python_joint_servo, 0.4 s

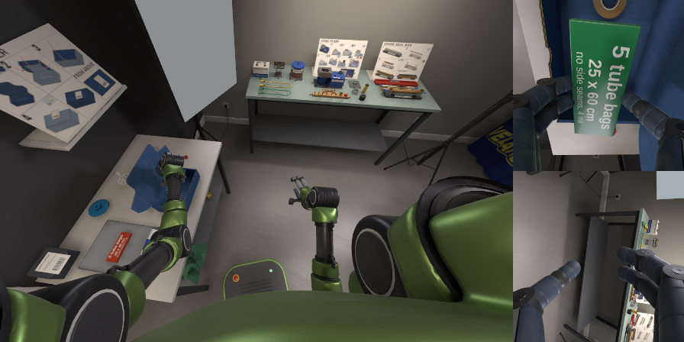R joints 15 -24 134 6 -94 -20, 441 -261 243, 83 9 -54, 54 6 84, 40, tips 0 -29 145, 12 28 147, -12 28 147. L joints 5 21 74 -39 -73 -105, 648 337 139, 15 3 -99, 29 96 7, 49, tips 0 33 144, 12 -34 147, -12 -33 146. Torso joints 779. Base. Camera 103 -12 951, 53 -10 -84, -18 -98 0
right.servo_j([0.257, -0.416, 2.337, 0.102, -1.640, -0.342])
right.gripper.move(0.040)
right.move_thumb(0.000, -0.029, 0.145)
right.move_index(0.012, 0.028, 0.147)
right.move_middle(-0.012, 0.028, 0.147)
left.servo_j([0.083, 0.367, 1.289, -0.687, -1.277, -1.826])
left.gripper.move(0.049)
left.move_thumb(0.000, 0.033, 0.144)
left.move_index(0.012, -0.034, 0.147)
left.move_middle(-0.012, -0.033, 0.146)
torso.move(0.779)
base.move(0.000, 0.000, 0.000)

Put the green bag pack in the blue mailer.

right.servo_j([0.258, -0.418, 2.339, 0.102, -1.638, -0.343])
left.servo_j([0.113, 0.420, 1.122, -0.638, -1.179, -1.799])
left.gripper.move(0.034)
left.move_thumb(0.000, 0.012, 0.139)
left.move_index(0.012, -0.016, 0.143)
left.move_middle(-0.012, -0.015, 0.142)
